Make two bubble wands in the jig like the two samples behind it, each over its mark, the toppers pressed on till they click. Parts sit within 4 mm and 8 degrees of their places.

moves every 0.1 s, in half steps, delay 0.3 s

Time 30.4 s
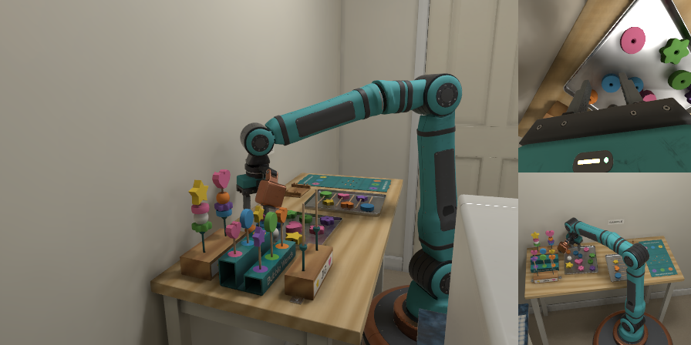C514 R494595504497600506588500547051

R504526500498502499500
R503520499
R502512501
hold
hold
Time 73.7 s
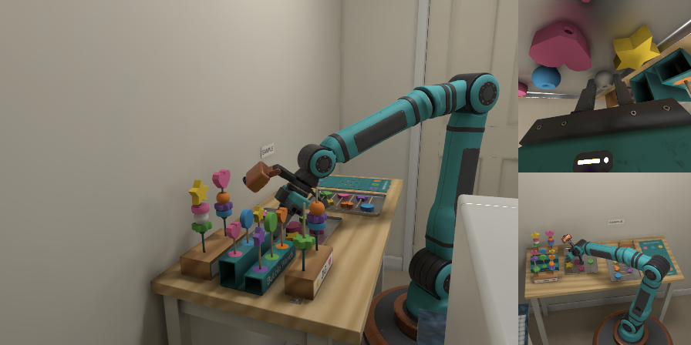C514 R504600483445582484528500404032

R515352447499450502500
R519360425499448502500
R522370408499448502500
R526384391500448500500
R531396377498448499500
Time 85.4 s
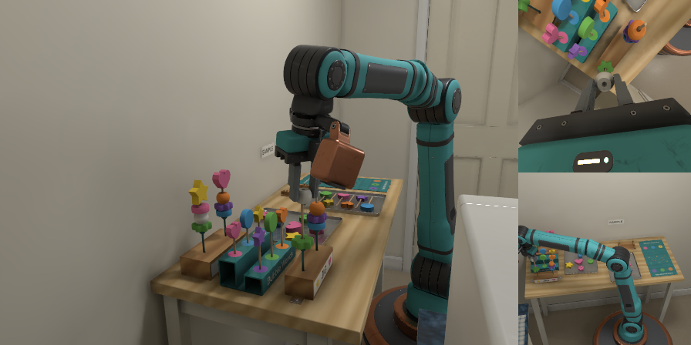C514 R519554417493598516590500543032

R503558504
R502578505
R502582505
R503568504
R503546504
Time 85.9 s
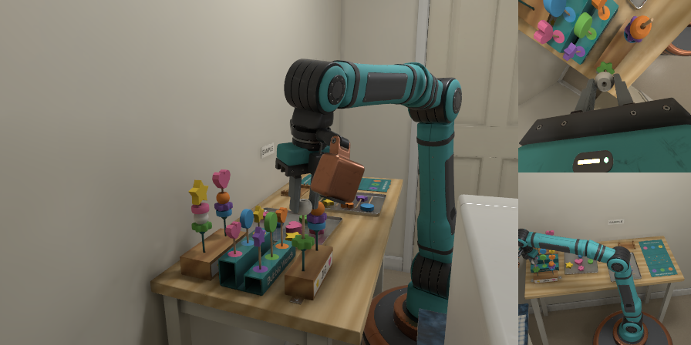C514 R519561417493598516591500543032

R504524502
R504510502500500500514
hold
hold
hold
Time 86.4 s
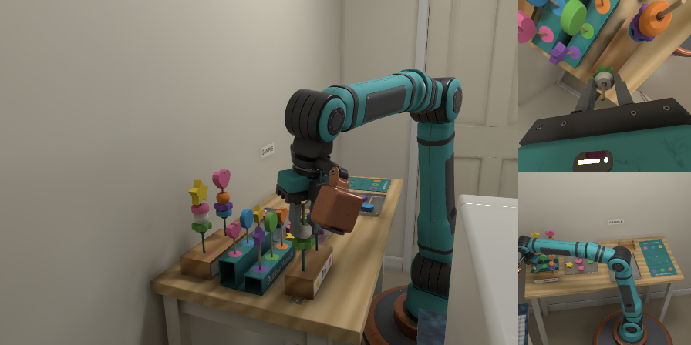C514 R519572417493598516591500543033

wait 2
R501472503
R500448509
R493428546500498500500
R486428589500496500505
R479446630
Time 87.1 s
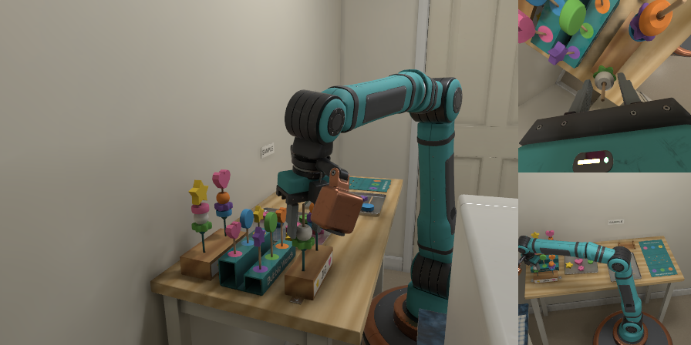C514 R519572417493598516591500542046

R475464652500494500500
R474484663
R473494665500494500500
R472504667
R472510667499494502500
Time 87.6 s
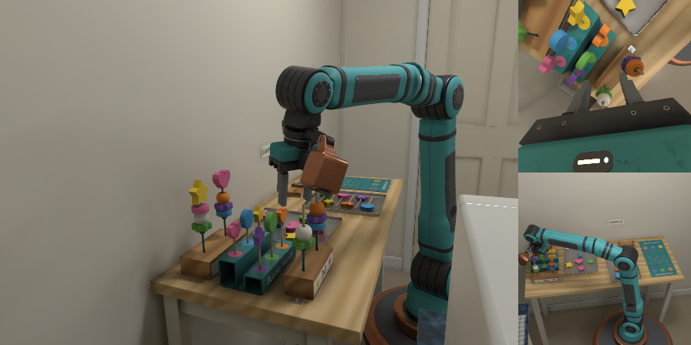C514 R515561436493599516589500545051

R471516666
R472522667502494501500
R472528664
R472536662502496501500
R473544660502496501500
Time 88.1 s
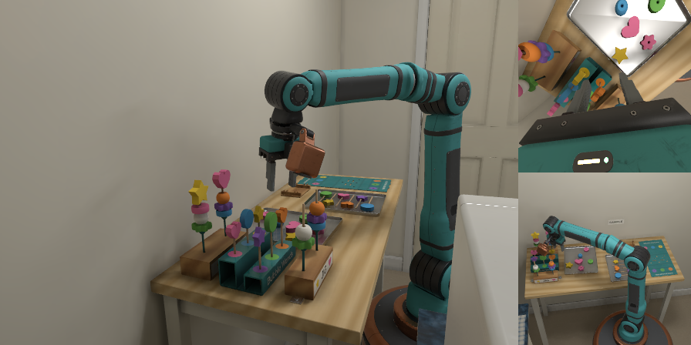C514 R510563468492599514588500548051

R474554659502496501500
R474564654502496501500
R475576648502496501500
R478596632
R482610611
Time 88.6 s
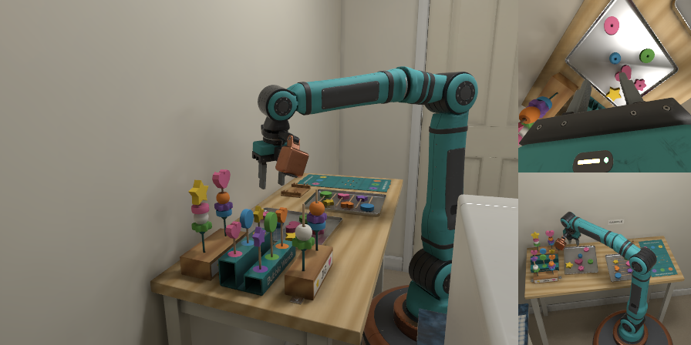C514 R505571499492599515586500551051

R488606579
R493588547
R498554521
hold
hold
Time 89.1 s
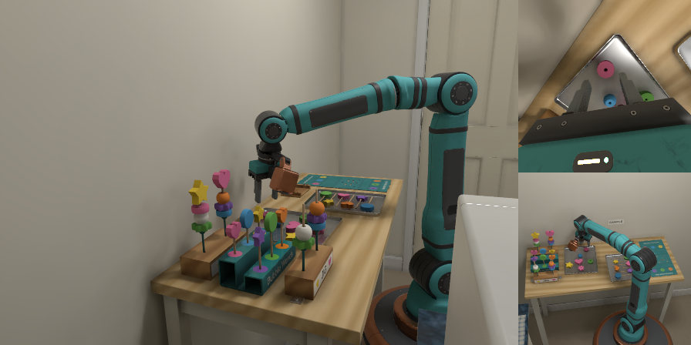C514 R501590521492599515586499552051

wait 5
R500498500
hold
hold
R503510499
R504520500499500502500
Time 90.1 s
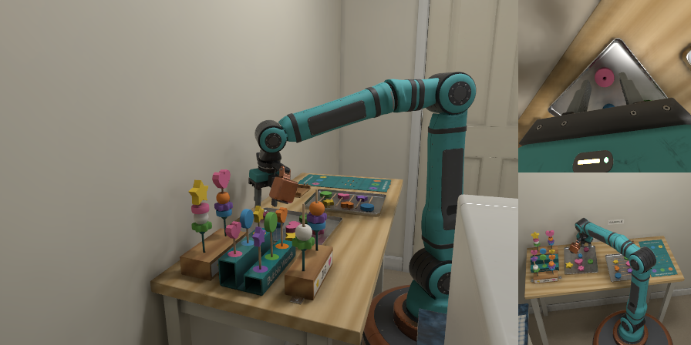C514 R501595523491598515586499552051

R504532500
R504536500
R502530501
R502522501
hold
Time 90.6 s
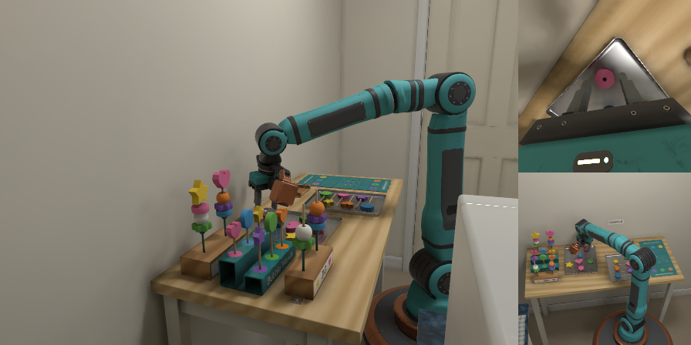C514 R501597523491598515586500552051

hold
hold
R502498501500500500497
R502498501500500500496
R502498501500500500497
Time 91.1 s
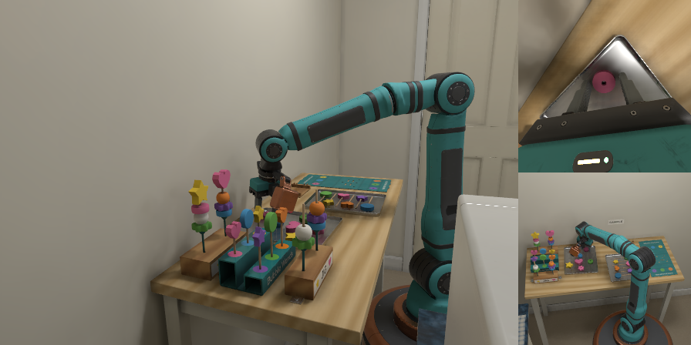C514 R501602523491598515586500552051

hold
R503498499500500500497
hold
R503498499500500500497
hold
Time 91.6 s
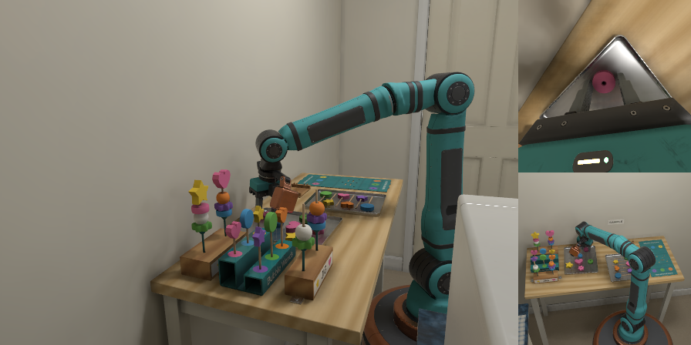C514 R501602523491598515586500552045

R502498501500500500497
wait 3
R503472499500498500500
R504448491500494500500
R509416462500484500500
R519400429500472500500
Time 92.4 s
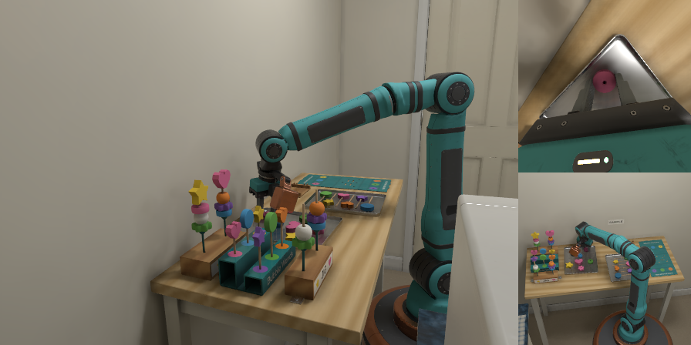C514 R501602522491598515586500552038

R526396397500462500500
R533400378500458500500
R535408368500456500500
R535414364498456499500
R537416360498456499500
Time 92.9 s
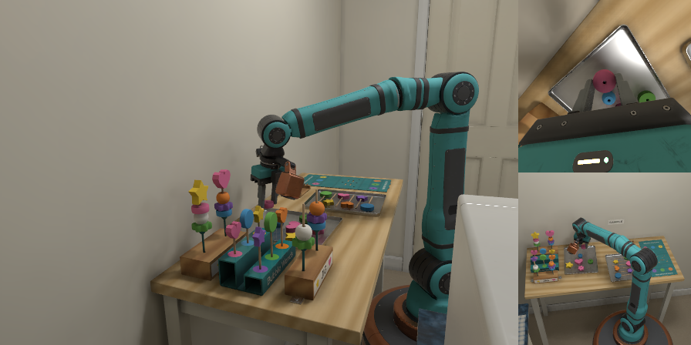C514 R503588514489598514579500561038

R538418358498456499500
R539422356498456499500
R539424356499456502500
R538426354499456502500
R538428354500456500500
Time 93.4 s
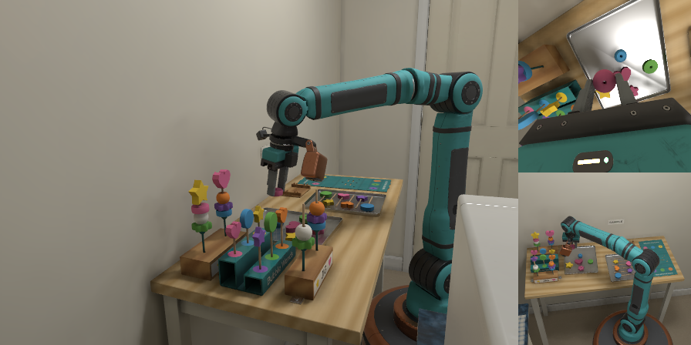C514 R509572488486598511558499582038

R539430352498456499500
R539434352498456499500
R539436350498456499500
R542440349498456499500
R541448347498456499500
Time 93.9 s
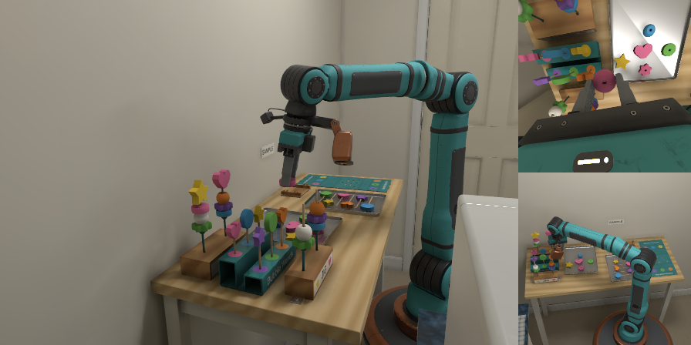C514 R515558460483598507532499595038

R541458351498458499500
R533478376500464500500
R526496410500472500500
R516506450
hold
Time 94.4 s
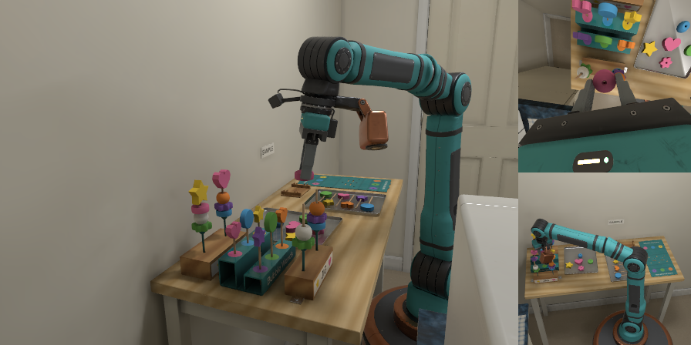C514 R522547431482598501503499600038

hold
hold
R503498499
hold
R500500500
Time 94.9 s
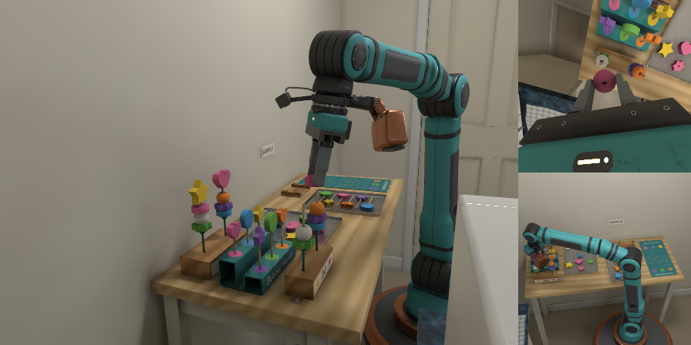C514 R525547419483598499491499600038

R490510497497500501500
R478522494
R473534491
R475538492
R483532494
R490524497
R497516501
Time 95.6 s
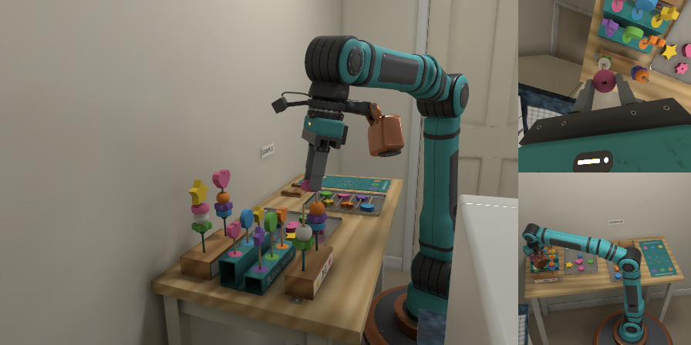C514 R522550418482598498491500600038

R499514502
R502512501
R502518501
R504538502
R503560504
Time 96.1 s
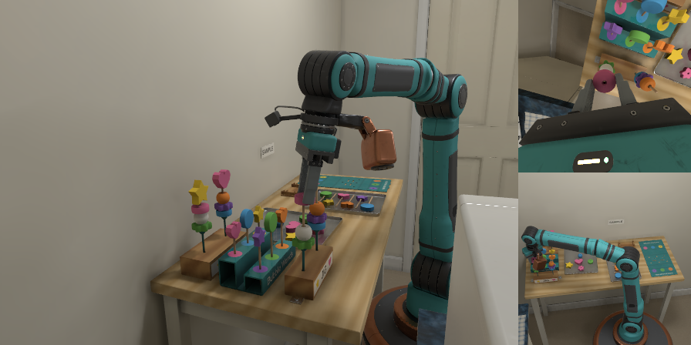C514 R519555417482598498491500600038

R502560505
R502546505
R503524504
R504510502500500500513
hold
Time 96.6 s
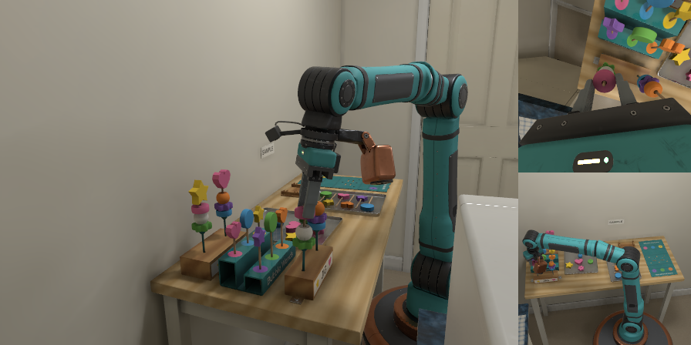C514 R519563417482598498491500600038

hold
hold
hold
hold
R501470503
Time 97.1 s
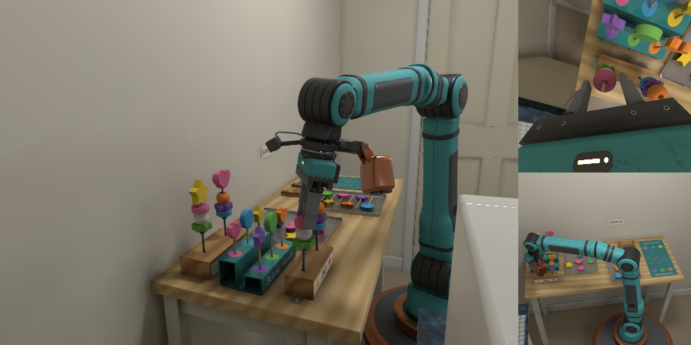C514 R519567417482598498491500600051

R502446510501500498500
R501430547500506491500
R502434592502514483518
R502458634501520474500
R501482658501522470500
R499508666500524469500
R500522669500524469500
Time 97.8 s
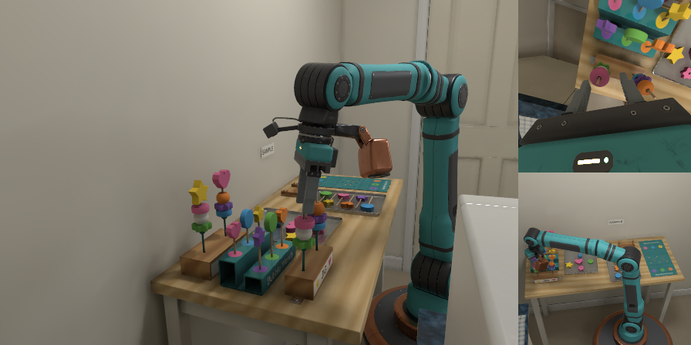C514 R519559422486599499493500600064

R501534667500524469500
R503544664500524469500
R503556659497524470500
R503568655497524470500
R500582647495524469500
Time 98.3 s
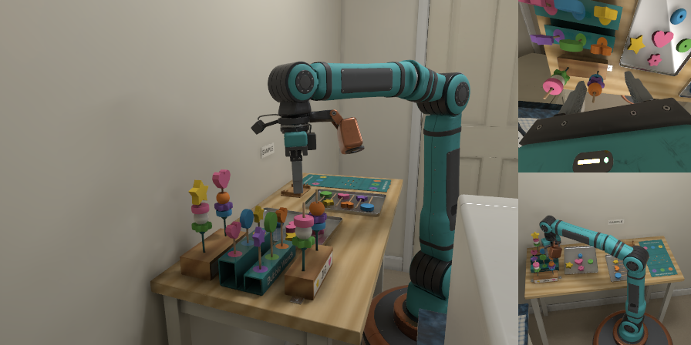C514 R519559453506600499508501600069

R503596637495524469500
R503616617494524471500
R504626597493522472500
R504616564493518477500
R504592538495514482500
